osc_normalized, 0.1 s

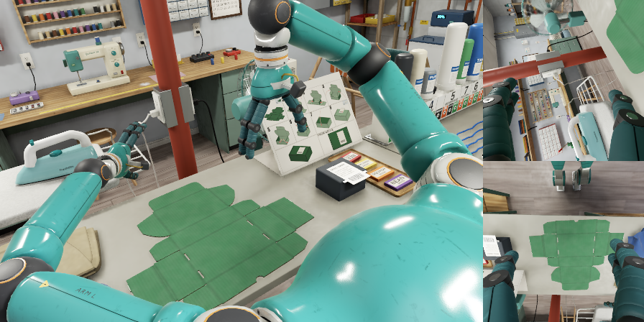R 365 -76 369, 1 0 -100, 0 100 0, 126, tips 0 -75 146, 12 74 147, -12 74 147. L 771 94 249, 72 -64 -27, -5 35 -94, 126, tips 0 75 145, 12 -74 147, -12 -74 147. Base. Camera -115 323 674, 73 -47 -49, -59 -80 -9

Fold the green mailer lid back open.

[0.000, 0.000, 0.000, 0.000, 0.000, 0.000, -1.00, 0.000, 0.000, 0.000, 0.000, 0.000, 0.000, 0.000, 0.000, 0.000, -0.018, 0.028, -0.076, -0.003, 0.107, -0.002, -1.00, 0.000, 0.000, 0.000, 0.000, 0.000, 0.000, 0.000, 0.000, 0.000, 0.000, 0.000, 0.000]
